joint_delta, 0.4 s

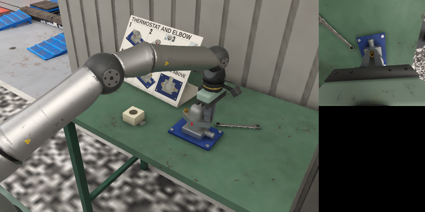R joints 14 61 -13 44 12 76 72, 711 -226 94, 0 0 -100, -100 8 0, 12. Torso joints 527. Base. Camera -43 -569 704, 66 49 -57, 59 -81 0

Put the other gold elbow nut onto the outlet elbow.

R498500493502506500546515 B500500500
